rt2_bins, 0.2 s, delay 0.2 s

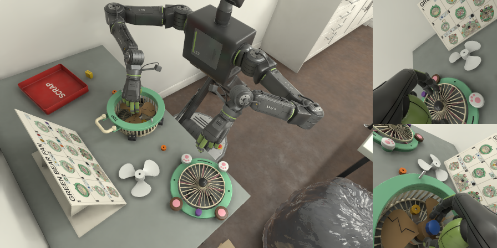R 467 -65 96, -2 -1 -100, 76 65 -2, 35, tips 15 22 125, 23 72 125, 7 72 125, -10 40 65, -22 39 58. L 440 315 198, 0 0 -100, -100 0 0, 54, tips 15 -12 124, 24 -81 125, 6 -81 125, -10 -40 66, -21 -39 60. Base. Camera 921 536 962, -50 -35 -79, -68 72 12

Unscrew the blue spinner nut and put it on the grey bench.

0 129 129 128 127 126 46 161 128 128 128 128 128 128 128 128 128 128 128 128 129 128 128 128 128 128 128 128 128 112 128 128 128 128 128 128 128 128 128 128 128 128 128 128 128 128 128 128
